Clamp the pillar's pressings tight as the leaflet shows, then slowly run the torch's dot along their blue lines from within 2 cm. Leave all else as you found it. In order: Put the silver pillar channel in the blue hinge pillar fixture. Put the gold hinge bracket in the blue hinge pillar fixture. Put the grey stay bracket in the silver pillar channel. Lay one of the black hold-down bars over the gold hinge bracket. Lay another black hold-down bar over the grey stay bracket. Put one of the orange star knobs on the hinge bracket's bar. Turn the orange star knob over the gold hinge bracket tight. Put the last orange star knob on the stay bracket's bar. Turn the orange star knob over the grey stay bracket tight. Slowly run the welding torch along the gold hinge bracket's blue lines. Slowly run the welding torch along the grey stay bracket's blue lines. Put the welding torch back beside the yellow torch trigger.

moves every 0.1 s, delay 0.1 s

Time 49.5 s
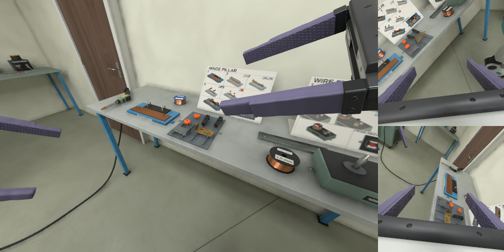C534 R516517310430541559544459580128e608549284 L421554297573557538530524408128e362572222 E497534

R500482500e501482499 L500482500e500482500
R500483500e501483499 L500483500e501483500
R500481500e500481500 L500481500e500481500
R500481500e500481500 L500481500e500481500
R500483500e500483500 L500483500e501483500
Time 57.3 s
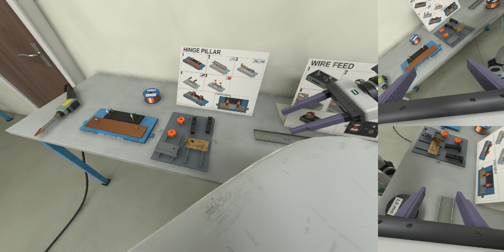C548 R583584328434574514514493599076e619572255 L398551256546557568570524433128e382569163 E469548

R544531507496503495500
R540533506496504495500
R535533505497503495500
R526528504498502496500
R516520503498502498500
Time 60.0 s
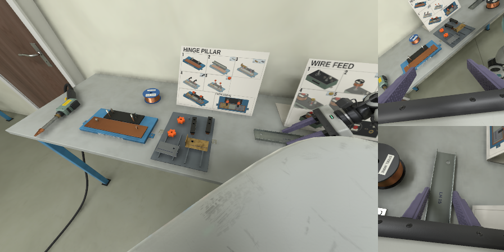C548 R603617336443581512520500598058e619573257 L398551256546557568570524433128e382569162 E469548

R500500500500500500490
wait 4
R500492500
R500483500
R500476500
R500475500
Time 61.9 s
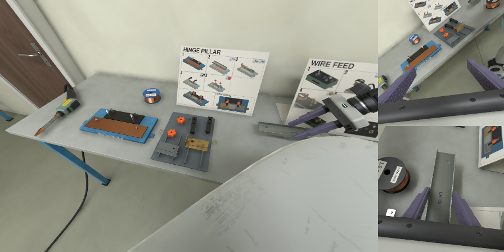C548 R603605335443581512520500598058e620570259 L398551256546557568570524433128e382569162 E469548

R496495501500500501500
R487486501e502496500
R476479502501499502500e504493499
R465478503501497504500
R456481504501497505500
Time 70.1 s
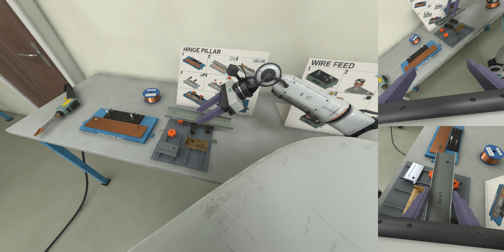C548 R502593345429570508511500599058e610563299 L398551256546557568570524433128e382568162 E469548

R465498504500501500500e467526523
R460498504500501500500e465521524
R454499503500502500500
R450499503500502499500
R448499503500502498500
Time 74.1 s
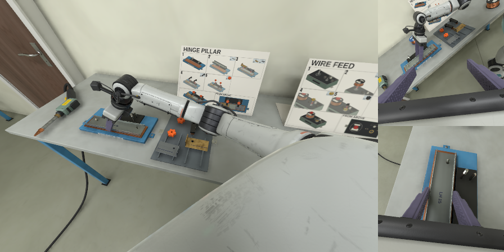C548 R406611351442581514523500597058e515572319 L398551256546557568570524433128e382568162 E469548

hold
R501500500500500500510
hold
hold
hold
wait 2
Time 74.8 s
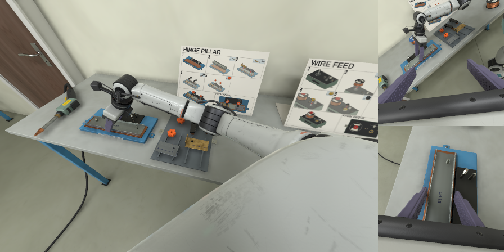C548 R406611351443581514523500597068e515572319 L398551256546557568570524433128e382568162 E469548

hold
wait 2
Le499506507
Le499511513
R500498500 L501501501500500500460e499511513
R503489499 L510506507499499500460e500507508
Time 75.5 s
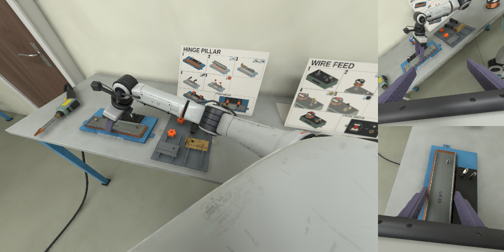C548 R406611351443581514523500597068e515572319 L398551256546557568570524433128e382571165 E469548

R506478498e503497503 L519511515498497499460
R509472499500501500500 L526515525497495499500
R512471499 L529519533496494499500
R518472501500502500500 L528518535497495499460
R524473503500503501500 L525515534498495499460
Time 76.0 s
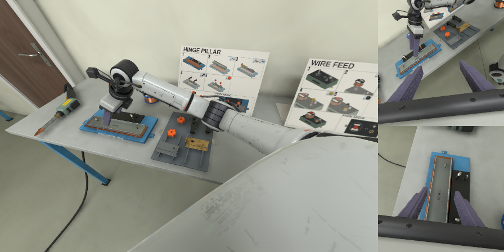C548 R411598351443581515524500597068e517569322 L411559269542561568575519437088e381569167 E469548

R529477504500504501500 L522514532498495499460
R532484505500505500500 L519514530498496498460
R533489505500505500500 L518513529499496498460
R537492506500505501500 L521514531498495499460
R545495507501506501500 L527517535497494499470
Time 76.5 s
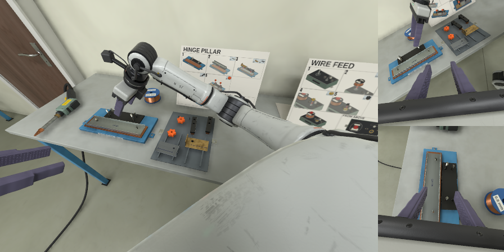C548 R428588353443579521533499594068e530569327 L422567286538563568581514442048e374561177 E469548

R551495508501507501500e541510501 L532519537497494499500
R552495508500508501500 L535520534497493499500
R551494508500508501500 L537519531497493499500
R551493508501507502500 L540519528497493499500
R551492508501507502500 L543519524497492499500
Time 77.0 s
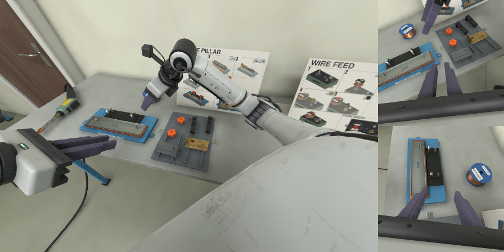C548 R453585357444577530545498589068e554573327 L439577303532566568586509450018e378573209 E469548

R551490509501508501500 L545519519497492499500
R551489508500508501500 L546519515497493498500
R551488508500507502500 L547518512497493498500
R550487508501507502500 L548518511497493499500
R550487508501507502500e545486480 L548519511497493499500
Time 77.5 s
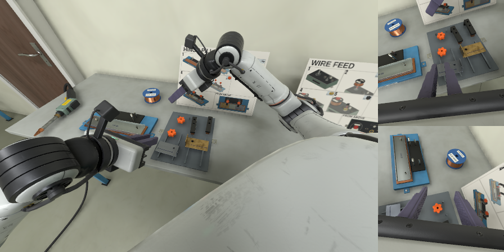C548 R485578362446574540559499581068e580570322 L467589314523570567593504464018e394581235 E469548

R550487508501507502500e546482476 L545521512497493499500
R549488507501507502500e546476472 L541524515497494499500e535503523
R541489506501506502500e537477473 L532523515498495499500e523496518
R529491505500504501500 L521519512499496499500e513494512
R518495503500502500500 L511513508e505496507
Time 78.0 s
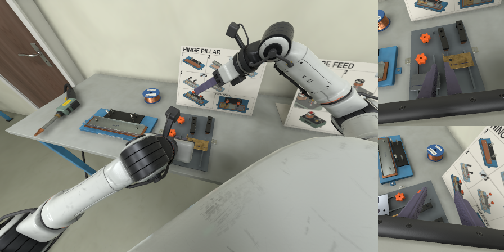C548 R510571366448571548568500573068e604560308 L489601321516574566597501476018e414584251 E469548

Le500498502
hold
R500500500 L500500500
hold
L501503503
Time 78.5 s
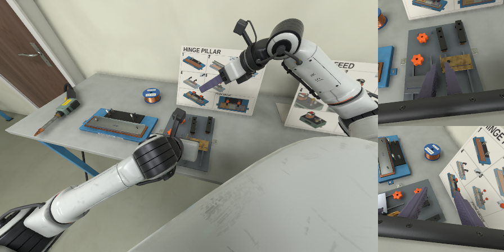C548 R513570366449571549569500572068e607559305 L491603323516574566597501476018e416582252 E469548

L502508508
L502511511499500499500
L502510510
L502509509
L503510509
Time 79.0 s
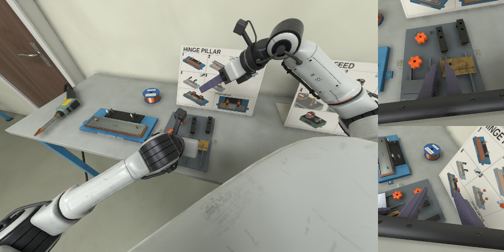C548 R513571366449571549569500572068e607559305 L492608327516574565597499476018e417583252 E469548

L502510509
L501509508
L501507506
hold
hold
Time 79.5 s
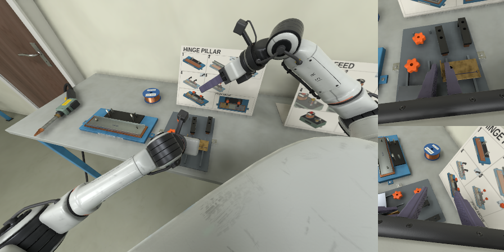C548 R513571366449571549569500572068e607559305 L493612332516574565597499476018e419584253 E469548

L500500500500500500482
L500500500
hold
hold
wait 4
L500491500
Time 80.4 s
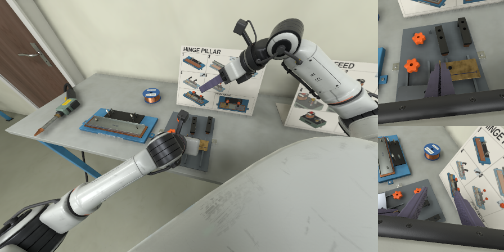C548 R513571366449571549569500572068e607559305 L493612332516574565597500476002e419584253 E469548

L500483500
L501478500
L501476500
L500480500
L499486500
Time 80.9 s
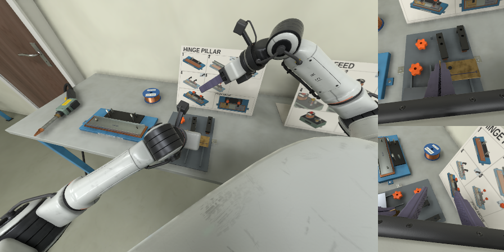C548 R513571366449571549569500572068e607559305 L493605332516574565597499476002e420580256 E469548

L500493500
hold
hold
L489494503
L476488506
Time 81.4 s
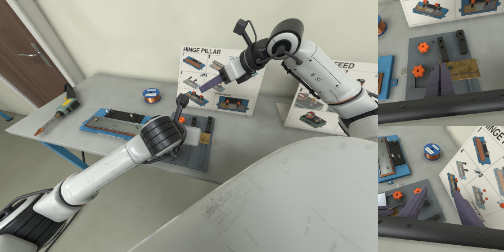C548 R513571366449571549569500572068e607559305 L493600332516574565597500476002e420579257 E469548

L463488509
R500500500 L456491511
L452494512
L451498512
L451500512
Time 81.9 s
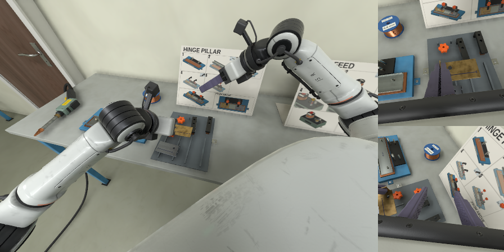C548 R513570366449571549569500572068e607559305 L473595337516574565597499476002e406575252 E469548

L451500512501499501500
L451499512
L451499512
L451500512
L451500512
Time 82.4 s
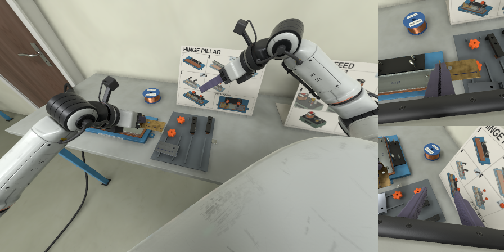C548 R513571366449571549569500572068e607559305 L445595344516574565597500477002e394573242 E469548

L451500512
L451500512
L451499512
L451499512
L451500512
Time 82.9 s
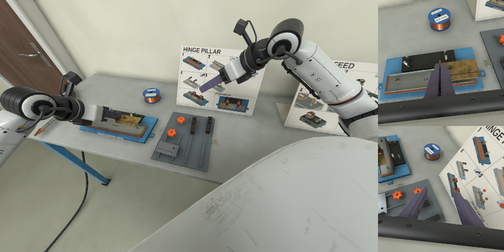C548 R513571366449571549569500572068e607559305 L418595351516574565597500476002e388568238 E469548

L451501512
L451501512
L452504511
L456511510
L461518510
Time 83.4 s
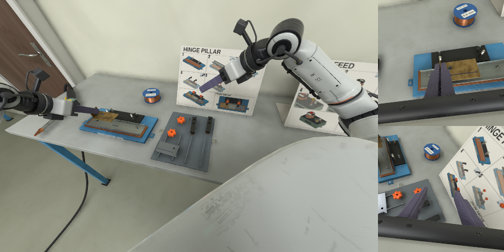C548 R513571366449571549569500572068e607559305 L390596357516574565597500476002e387563240 E469548

L471519507
L482515504
L492507502
hold
L500500500
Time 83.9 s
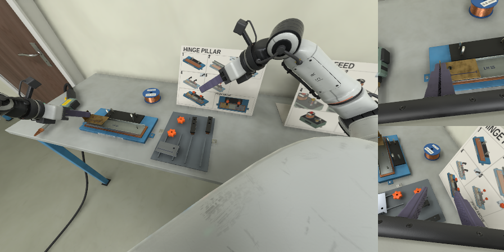C548 R513571366449571549569500572068e607559305 L377604361516574566597500477002e390561245 E469548

hold
hold
L501501501
L502503502
L501505501
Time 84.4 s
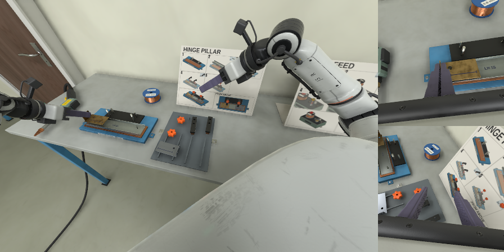C548 R513570366449571549569500572068e607559305 L377604361515574566597500477002e391561246 E469548

L500506500
L500505500
L500505500
L500505500
L500505499
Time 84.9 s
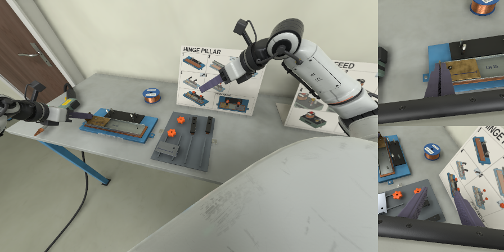C548 R513571366449571549569500572068e607559305 L377607361516574566597500477002e391562246 E469548

L500505500
L500505500
hold
hold
hold
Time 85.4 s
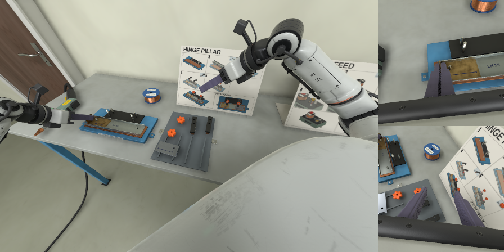C548 R513571366449571549569500572068e607559305 L377610361516574566597500477002e392563246 E469548

L500500500500501500510
L500500500500501500508
hold
hold
hold
hold
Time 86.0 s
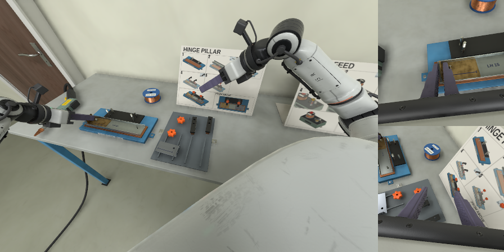C548 R513571366449571549569500572068e607559305 L377609361516574566597500476010e392562246 E469548

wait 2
L499489496
L498478492500500500508
L501473489
L507474488
L521479486
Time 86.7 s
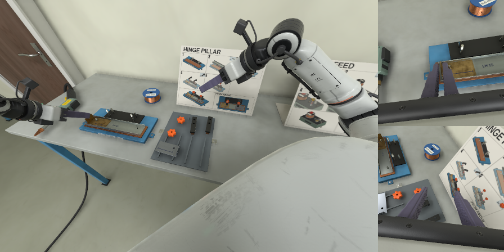C548 R513570366449571549569500572068e607559305 L377602358516574566597500476014e388561242 E469548

L535487483e490510481
L543494481499501500500e494513483
L546497481
L548499481
L548501480499502499500
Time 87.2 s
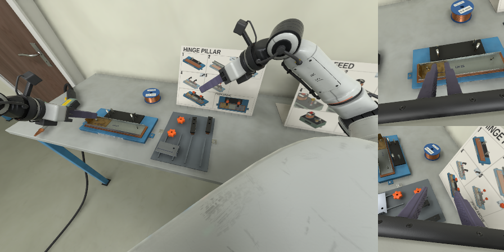C548 R513571366449571549569500572068e607559305 L393595350515574565597501476018e383566232 E469548

L547501480
L547501481
L547501481499501500500
L547500481499502500500
L547500481
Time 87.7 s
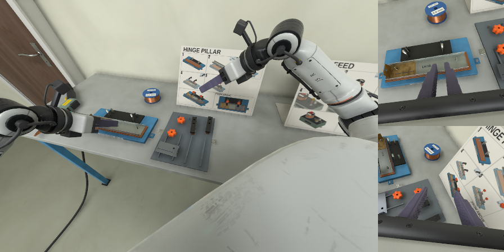C548 R513571366449571549569500572068e607559305 L422595337516575564597501475018e383571229 E469548

L547500481499501500500
L547501480499501500500
L547500480499502499500
L547500480
L547501481499501500500
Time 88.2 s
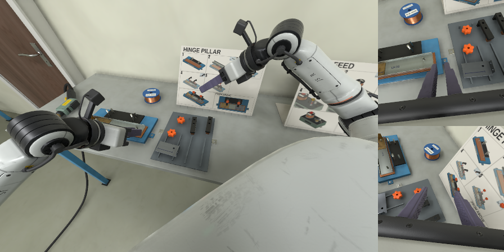C548 R513571366449571549569500572068e607559305 L446595327518575563596501473018e388574234 E469548

L546502481
L545504481499501500500
L543511482
L538517484499501500500
L528517488
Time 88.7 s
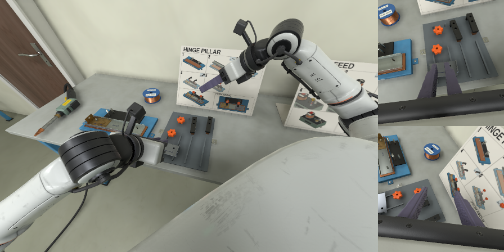C548 R513571366449571549569500572068e607559305 L471596317519576562596500471018e400579244 E469548

L518514492500501500500
L509508496
hold
hold
hold
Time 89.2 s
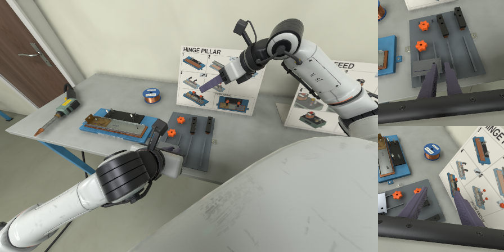C548 R513571366449571549569500572068e607559305 L482603312519576562595500470018e406583245 E469548

hold
hold
L501506505
L502511510
L503512511
L502511509
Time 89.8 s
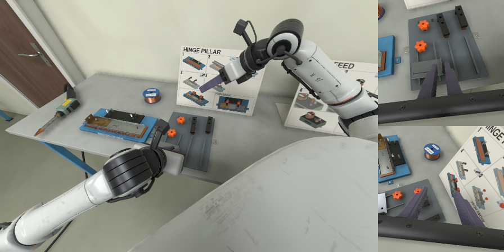C548 R513571366449571549569500572068e607559305 L483606314519576562595500470018e406583245 E469548

L503510508
L503510508
L503510508
L502509507
L501504504
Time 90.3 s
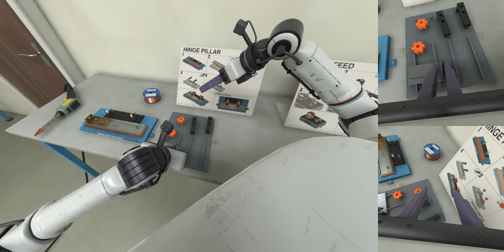C548 R513571366449571549569500572068e607559305 L485612319519576562595500470018e408585245 E469548

hold
hold
L500500500500500500482
hold
hold
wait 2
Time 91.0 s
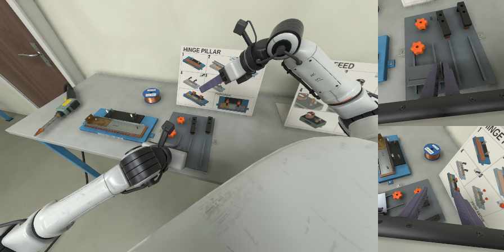C548 R513571366449571549569500572068e607559305 L485613320519576562595500470003e408585245 E469548

hold
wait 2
L500491500
L500482500
L500478500
L500478500
